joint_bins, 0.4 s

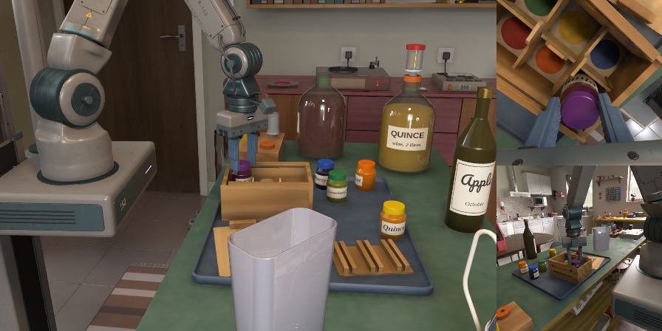R joints -57 27 -52 134 38 35 20, 405 74 106, 0 0 -100, -70 -71 0, 39. Torso joints 515. Camera 478 -916 466, -6 94 -35, 100 6 -1

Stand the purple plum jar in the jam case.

142 137 144 130 144 118 115 1 128
